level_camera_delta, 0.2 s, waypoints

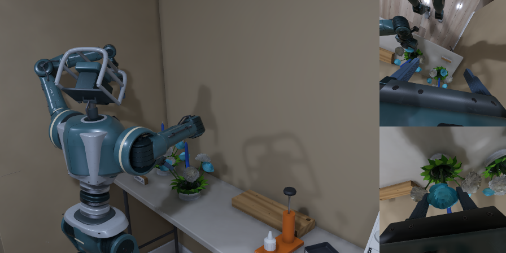R -155 816 1760, 54 72 44, -62 -1 78, 65. L -388 462 1836, 0 100 0, -78 0 63, 110. Base. Camera 1037, -2 33 94, 100 5 0

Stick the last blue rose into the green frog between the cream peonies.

R506508504500500500498 L500500500 B500500500
